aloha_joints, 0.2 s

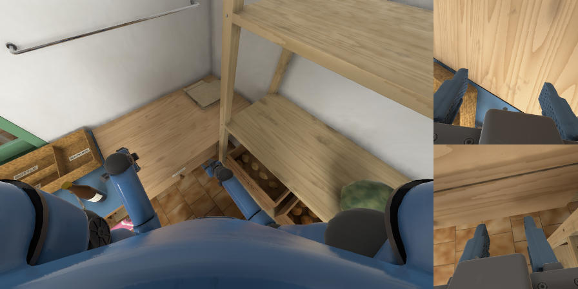R joints -32 -4 85 8 -33 -11, 485 60 750, 59 46 -66, 62 -79 0, 46. L joints 27 -9 134 -6 -90 -82, 412 411 949, 46 35 -82, -65 -50 -57, 93. Torso joints 681. Base. Head 0 58. Camera 98 0 1592, 53 0 -85, 0 -100 0
[0.473, -0.162, 2.343, -0.099, -1.579, -1.424, 0.99, -0.564, -0.061, 1.483, 0.140, -0.579, -0.184, 0.49, 0.681, 0.000, 0.000, 0.000, -0.001, 1.012]

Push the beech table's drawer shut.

[0.473, -0.162, 2.343, -0.100, -1.579, -1.424, 0.99, -0.557, -0.137, 1.605, 0.132, -0.657, -0.177, 0.77, 0.681, 0.000, 0.000, 0.000, -0.001, 1.012]
